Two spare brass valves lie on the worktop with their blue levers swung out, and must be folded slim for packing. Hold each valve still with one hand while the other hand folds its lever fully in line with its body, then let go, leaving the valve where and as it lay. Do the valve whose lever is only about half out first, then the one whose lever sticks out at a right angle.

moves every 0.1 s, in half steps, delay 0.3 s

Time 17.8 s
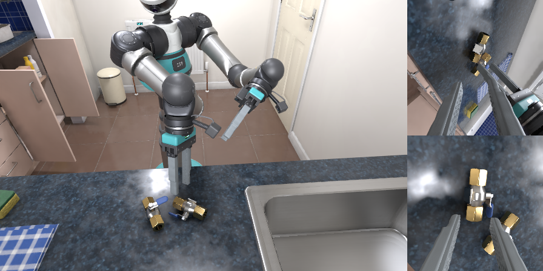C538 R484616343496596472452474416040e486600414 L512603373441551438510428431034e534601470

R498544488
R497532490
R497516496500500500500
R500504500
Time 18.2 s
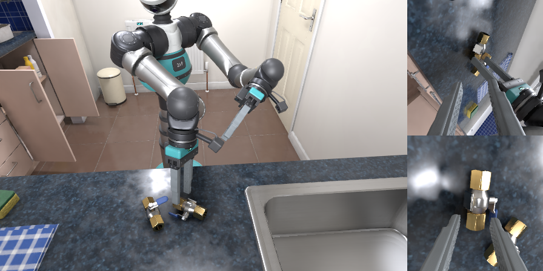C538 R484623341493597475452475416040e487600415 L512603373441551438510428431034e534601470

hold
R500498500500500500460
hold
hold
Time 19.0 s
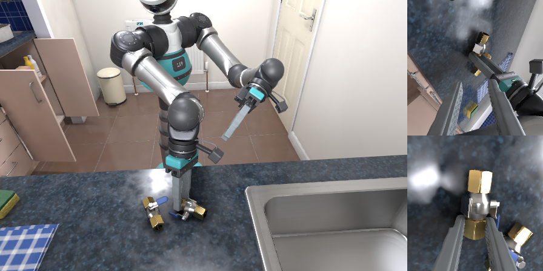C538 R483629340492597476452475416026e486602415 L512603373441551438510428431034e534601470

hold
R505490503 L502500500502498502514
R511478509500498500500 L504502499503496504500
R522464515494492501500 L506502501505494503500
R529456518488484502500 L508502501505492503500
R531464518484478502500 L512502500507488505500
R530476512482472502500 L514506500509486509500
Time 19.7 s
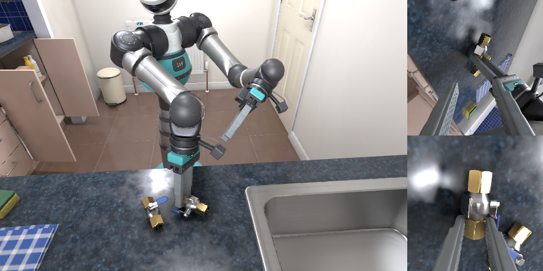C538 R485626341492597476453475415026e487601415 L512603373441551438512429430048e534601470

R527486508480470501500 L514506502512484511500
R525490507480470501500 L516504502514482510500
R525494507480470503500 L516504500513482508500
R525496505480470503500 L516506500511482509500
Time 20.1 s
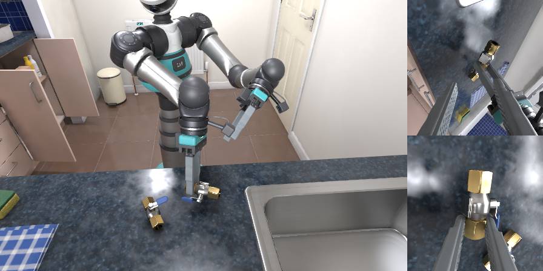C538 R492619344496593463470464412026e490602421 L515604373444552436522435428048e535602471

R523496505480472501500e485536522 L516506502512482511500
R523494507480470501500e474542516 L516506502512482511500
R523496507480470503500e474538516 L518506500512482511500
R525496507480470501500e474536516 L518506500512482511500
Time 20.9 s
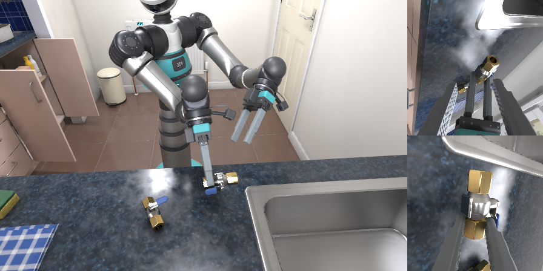C538 R502617347515579440507439421026e484616432 L522607373453557432549453427048e536603472

R525496509480472501500e462530503 L516506502512482511500
R525496509480470503500 L516506500512482511500
R525494509480470503500 L518506502514482510500
R525494509480470501500 L516506502514482510500
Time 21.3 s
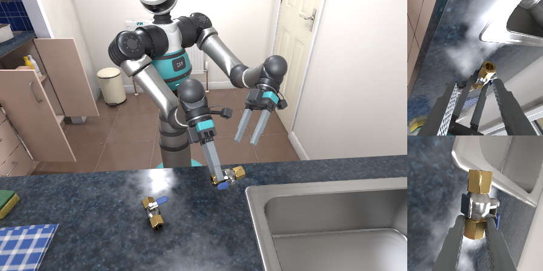C538 R508616348529569433526427437026e477624433 L526608373458561432563465430048e536602472

R525496509480470501500 L516506502512482511500
R524496511480470501500 L516506502511482509500
R524494511480470501500 L516504502511484509500
R526494511480470501500 L514504502511486509500
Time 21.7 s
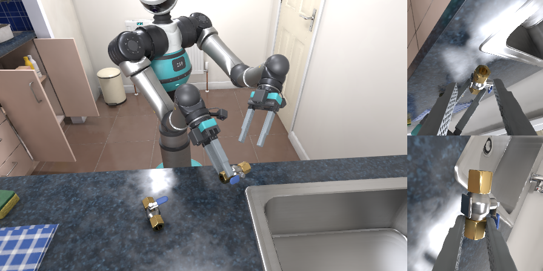C538 R514616350544559432540420456026e470629434 L529609374463564433574477437048e537601472

R526496511478470503500 L510504501509488507500
R524496513480472503500 L508502501505490505500
R522496511482474500500 L506502501505494503500
R519496509486478500500 L506502501505496503500
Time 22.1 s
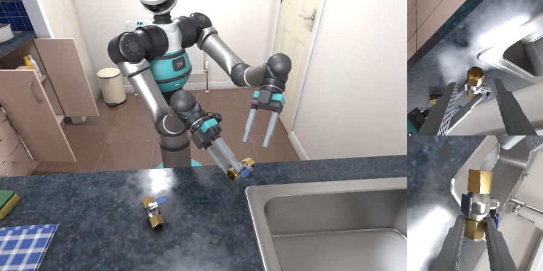C538 R519615352558550435549415479026e464632435 L533611374466568435582487445048e537600472

R513498506490484501500
R509498505492488501500 L500500500500498500500
R505498503
hold
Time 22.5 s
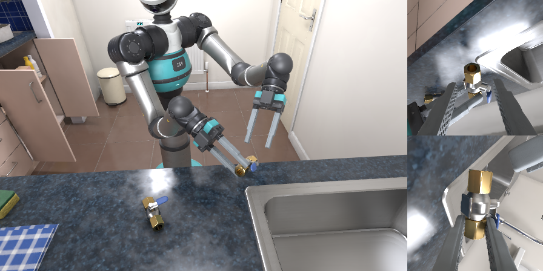C538 R524614355569543441552415499026e458634434 L534611374467569435585492448048e537599471

hold
hold
L498508498502500500500
L497518494504498501500
L492528487506498501500
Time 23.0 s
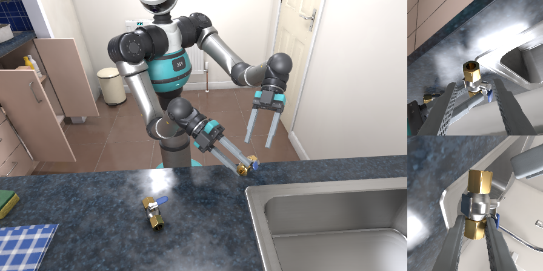C538 R525614355571542443553415503026e456635433 L534611374468569435585491449048e537600471

L489536481506498501500
L487538476504498501500
L486534474
L491524479
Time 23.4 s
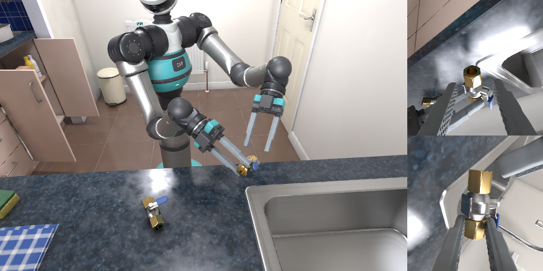C538 R524614355570542442553415503026e456635433 L533615373468570437586493449048e536599470

L494514487
L497506492
hold
hold
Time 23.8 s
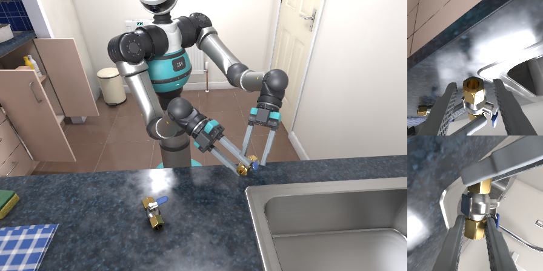C538 R524614355570542442553415503026e456635433 L530621368468572438586495450048e533599467

L500500502500500500460
L500500502500500500460
L500500500500500500460
L500500500500500500461
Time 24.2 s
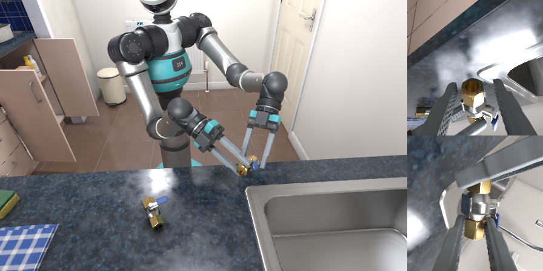C538 R524614355570542443553415503026e456635433 L530623367468571438586495450048e532598467

hold
hold
hold
hold
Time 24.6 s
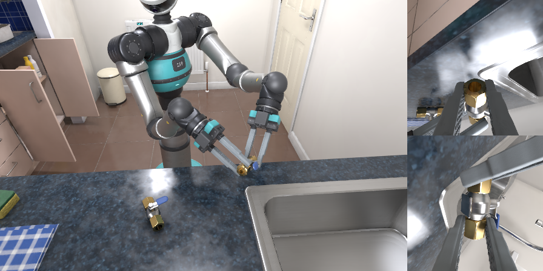C538 R525614355570541442552415503026e456635433 L530623367468572438586495449026e532598467

R500500502500498500511
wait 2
R498502500
R492498503
R485492510
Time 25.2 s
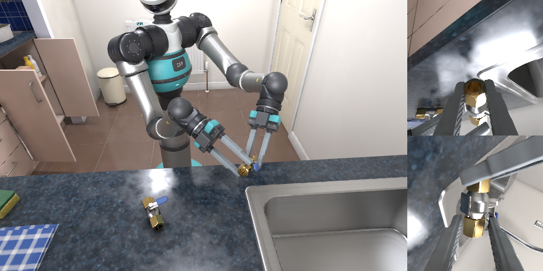C538 R525614355571541443552415503035e456635433 L530623367468572438586495450026e532598467

R474486520502502500500
R464480529508504497500
R466482529517504494500 L500498500498502498500
R478492517527506490500 L502498500495504495500
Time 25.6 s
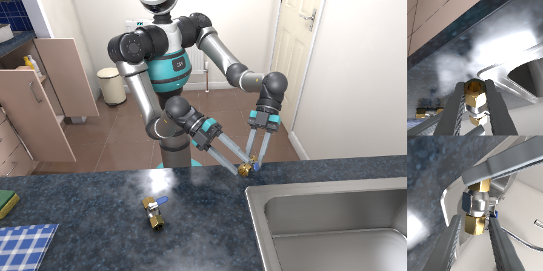C538 R523613357571541443552415503037e455635433 L530623367468572438586495450026e532598467

R489498508533508489500 L504498497491508491500
R494500503535510489500 L503496495488512487500
R496500503535510489511 L503494495484516484500
R496502503535510489500 L505496495481520480500
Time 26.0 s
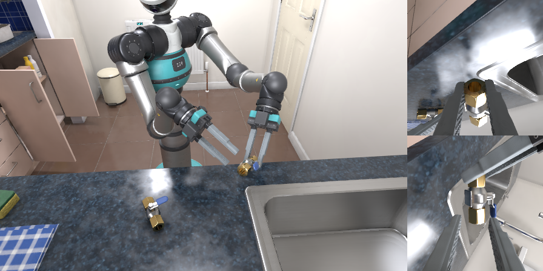C538 R516610362571546446547413488037e456635434 L530623367469571437585491448026e532599467

R496500503535510489500 L508496497479522479500
R496500503535508489500 L505494495479522479500
R496502503533508489500 L505494495479520479500
R496502503533510489500 L505496495479520479500
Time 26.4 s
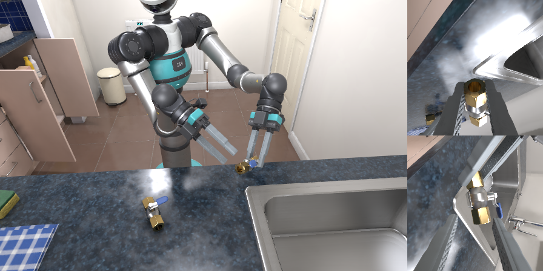C538 R515610362571553454538416462048e463632432 L531622366469567433575474439026e533600469

R496500503535510489500 L505494495479522479500
R496500503535510487500 L505492495479522479500
R498500502535510487500e508488485 L507494495479520479500
R498500502535510489500e491496477 L506496497479520479500
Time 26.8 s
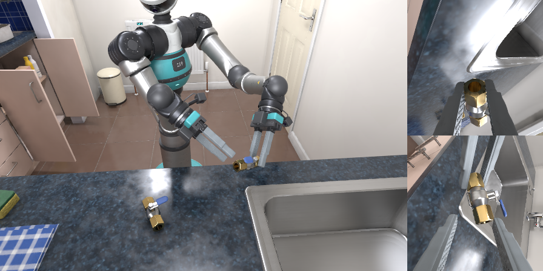C538 R515610363573557463528425439048e469628430 L532621365468561427559453435026e535602471

R498500500535510489500e480498472 L505494495479520479500
R498500502533508489500e476500475 L505494495479522479500
R498500502533508489500e475502477 L505494495479522479500
R498500502535510487500e475502479 L505494495479522479500
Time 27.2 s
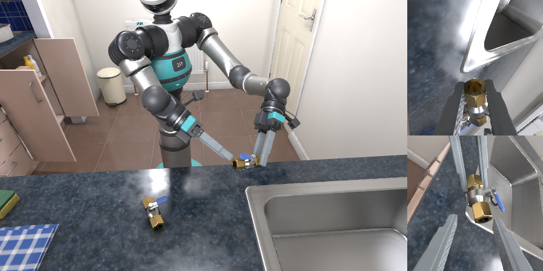C538 R514610363576559473516442420048e470625426 L534620364466555423539434436026e536603472

R498500502535510487500e475502481 L503494495479520479500
R498500502535510489500e475502481 L504494497479520477500
R498500500533508489500e475502483 L504494497481520478500
R498500500531508490500e480502487 L506494497483518482500
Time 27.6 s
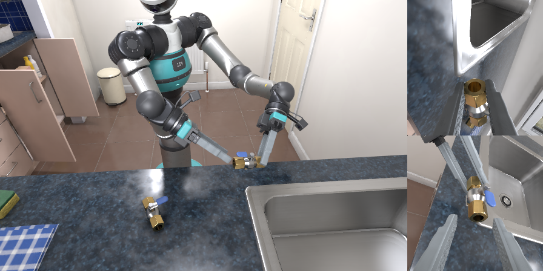C538 R514610364580557483506464407048e465625421 L535619363461548421517420443026e536602472

R498498500525508491500e485502492 L502496498486514486500
R498498502517504494500e487502496 L502498500490510489500
R500498502510502497500 L502498500493506495500
R500500500
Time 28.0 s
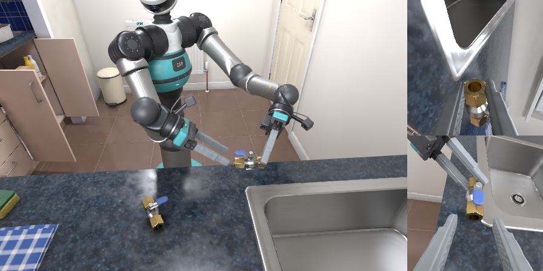C538 R514610364583554490498484401048e460626418 L536618362458544421499412452026e536601472

L500500500500500500500
hold
hold
R510506501e492506501
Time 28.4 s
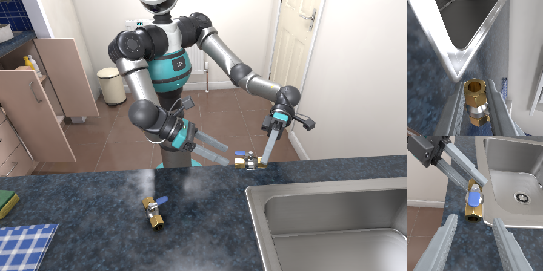C538 R513610364585553493496493400048e459626417 L536618362456542421492410457026e536600471

R522514501498500498500e486510504
R536524501496500499500e487512510
R544528500e498508516
R540524501e508504513
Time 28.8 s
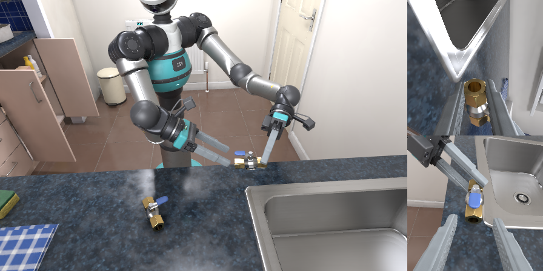C538 R515611364585553492495493400048e458626417 L536618362456542421492410457026e536600471

R528516500
R512508500
hold
R500500500
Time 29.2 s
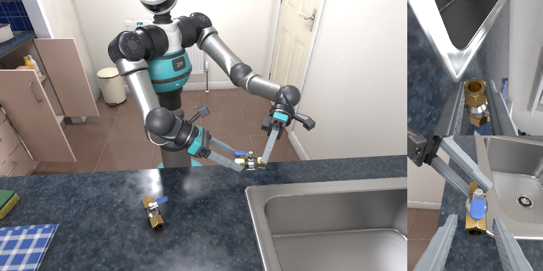C538 R523616364585552492495491400048e458628419 L536618362456542421492410457026e536600471

R500500500498500500460
R500500500498500500460 L500498500
R500500500500500500460
R500500500500500500464
hold
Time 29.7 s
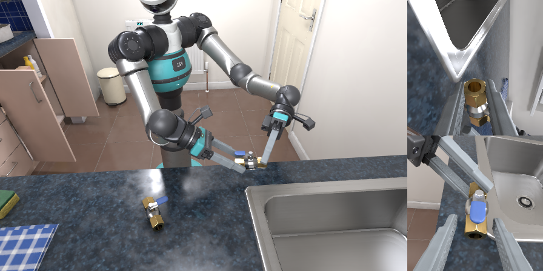C538 R524617364585552491495491401045e458628420 L536618362456542421492410457026e536600471

R500500502500500500500
hold
hold
L500500498500500500518
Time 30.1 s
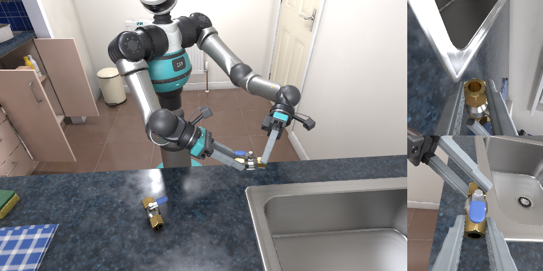C538 R524617364585552491495490401026e458628420 L536618362456542421492410457026e536600471

hold
hold
L500502502
hold
L503498510
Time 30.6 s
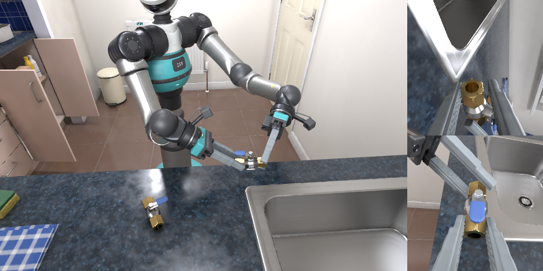C538 R524617364585552491495491401026e458628420 L536618362456542421492410457034e536600471

L508492517
L517484532
L522476545
R495498497500504500500 L527474553e521518535
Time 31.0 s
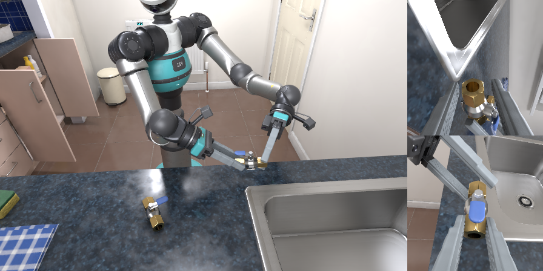C538 R524617364585552491495491401026e458628420 L536618362456542421492410457044e537601472

R491498491502510500500 L527474549
R484500484502520498500 L517482536
R479500479502526498500 L511488523500502500500
R472500476504532499500 L506494511
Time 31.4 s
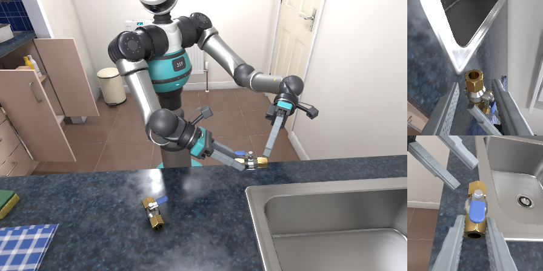C538 R524617363585552490494491401026e458628420 L541613371456542421492410457044e541604478

R468502472504534499500
R468500470504536499500
R468500470504536499500
R468502472504536499500
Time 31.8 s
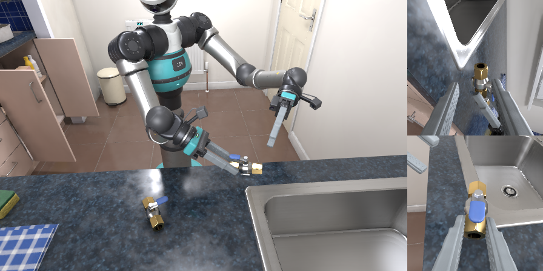C538 R519617359582553476476493403026e458630424 L544610376456542421492410457044e544605482

R466502472504536499500
R466500472504536499500
R466500472504536499500e521498519
R466500472502536500500e533494522
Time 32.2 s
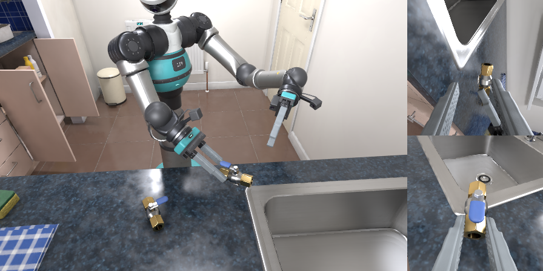C538 R513618354574553459454495411026e459632428 L544610376456542421492410457044e544605482

R466500472502536502500e533494518
R466502472504536501500e522494513
R466502472504536499500e517494510
R466506474502536500500e516496510
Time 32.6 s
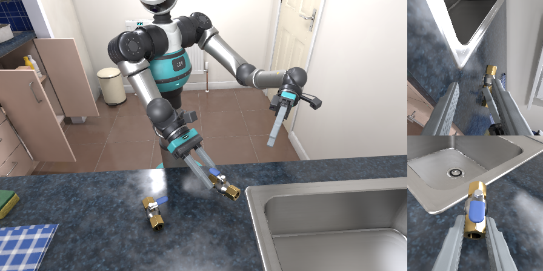C538 R505618347558555440429498430026e463631432 L544610376456542421492410457044e544605482

R467512478502534500500
R475528483502524500500
R486544490502514500500
R494540497
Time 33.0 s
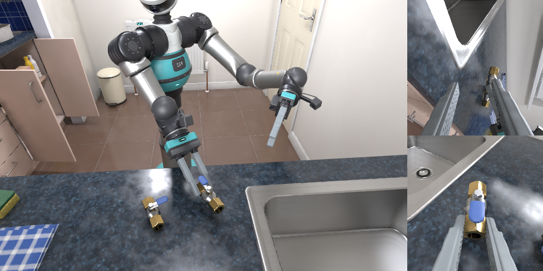C538 R497619341539557428413499451026e468630434 L544610376456542421492410457044e544605482

R498524500
hold
R500502500
hold
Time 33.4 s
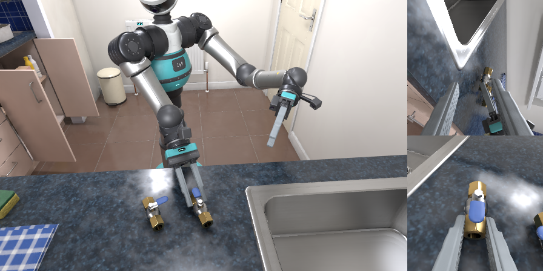C538 R494627338530558425407500463026e468631438 L544610376456542421492410457044e544605482

hold
R500500500500500500510
hold
hold
hold
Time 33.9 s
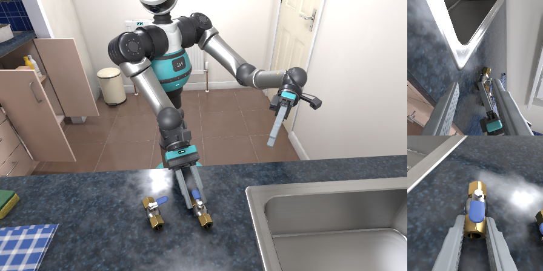C538 R494628338530558425407500463026e468632439 L544610376456542421492410457044e544605482

R499498506
R494490515
R485478526e495504507
R475464540500500500503e482508504
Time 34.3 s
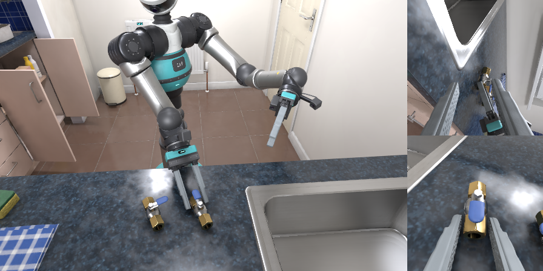C538 R494628338530558424407500463036e468632439 L544610376456542421492410457044e544605482

R457452538498498500512e479508493
R437444523498494498500e493498477
R418458507498492498500e494496473
R409482500496492499500
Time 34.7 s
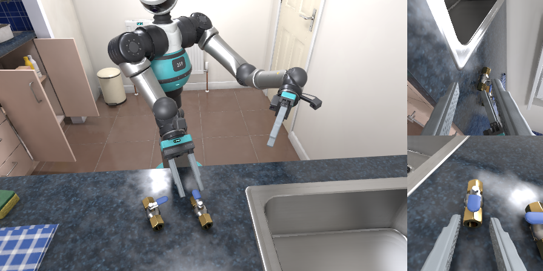C538 R489622345531558424407500462043e466633441 L544610376455542421492410457044e544605482

R411510500494492497500
R421528499495492497500
R439530500496494499500
R462526499
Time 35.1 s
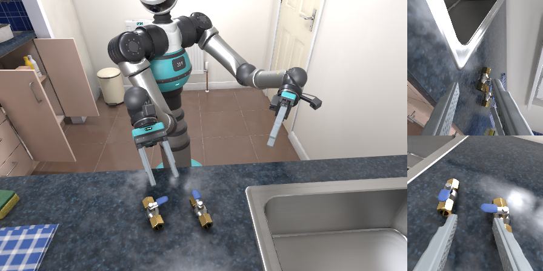C538 R474615347535556424409500458048e462633436 L544610376455542421492410457044e543605482

R480516499
R492506499
hold
hold
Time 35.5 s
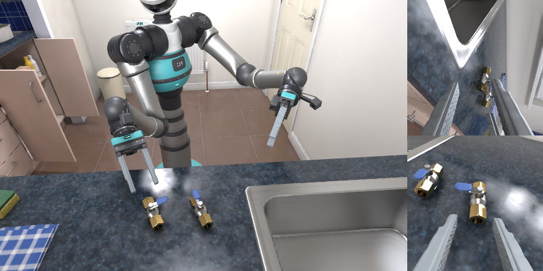C538 R460621347539552424411500454048e454637438 L544610377455542421492410457044e543605482

R505506493
R512514482
R518522469
R521528461
